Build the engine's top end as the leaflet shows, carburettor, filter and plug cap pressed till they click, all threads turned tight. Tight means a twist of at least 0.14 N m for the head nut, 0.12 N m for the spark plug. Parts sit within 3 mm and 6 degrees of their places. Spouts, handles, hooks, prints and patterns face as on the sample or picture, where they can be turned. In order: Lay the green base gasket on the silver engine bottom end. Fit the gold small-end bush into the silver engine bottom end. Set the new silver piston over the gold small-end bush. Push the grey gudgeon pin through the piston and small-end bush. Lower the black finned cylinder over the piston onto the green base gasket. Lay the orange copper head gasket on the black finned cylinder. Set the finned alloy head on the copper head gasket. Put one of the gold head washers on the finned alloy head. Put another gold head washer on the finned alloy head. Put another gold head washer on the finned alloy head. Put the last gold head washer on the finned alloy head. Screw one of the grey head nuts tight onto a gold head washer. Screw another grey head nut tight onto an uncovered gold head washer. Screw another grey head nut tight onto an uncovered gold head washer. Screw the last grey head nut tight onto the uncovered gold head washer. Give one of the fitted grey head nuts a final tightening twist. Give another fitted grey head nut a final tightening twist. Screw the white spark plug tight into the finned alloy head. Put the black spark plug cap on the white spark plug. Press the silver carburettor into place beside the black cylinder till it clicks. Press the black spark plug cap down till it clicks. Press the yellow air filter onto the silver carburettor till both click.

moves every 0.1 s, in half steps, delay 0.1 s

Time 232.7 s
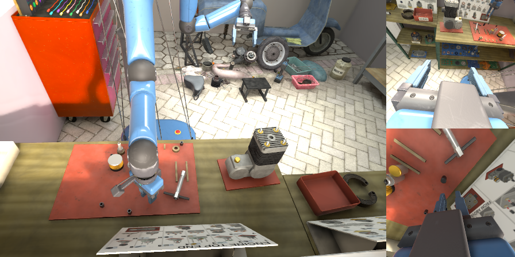C546 R477679337501600501580500440024e466614416 L575634525497554416400500504094e504633569

R443522486500472502500
R451518489498478500500
R461516490498482500500
R473518494500486500500
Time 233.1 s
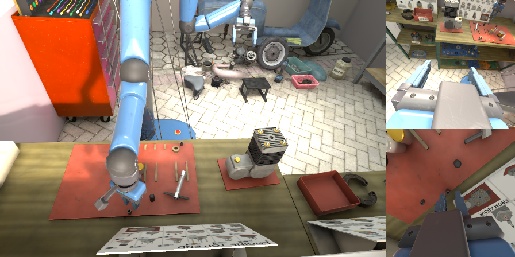C546 R464684334500600500590500457024e461611413 L575634525497554416400500504094e504633569

R484516496
R496512497
R500508500
hold
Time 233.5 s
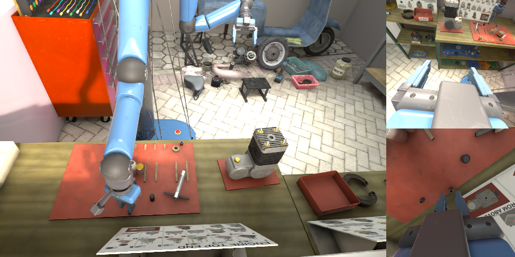C546 R462688333500600500592500461024e460609411 L575634525497554416400500504094e504633569

hold
hold
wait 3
R502516500
R502530500
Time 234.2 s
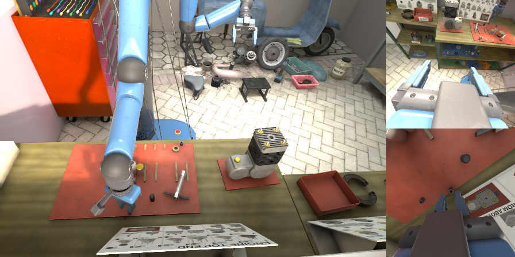C546 R462688333500600500592500461024e460609410 L575634525497554416400500504094e504633569

R500534498
R501530496
R500526500
R500522500
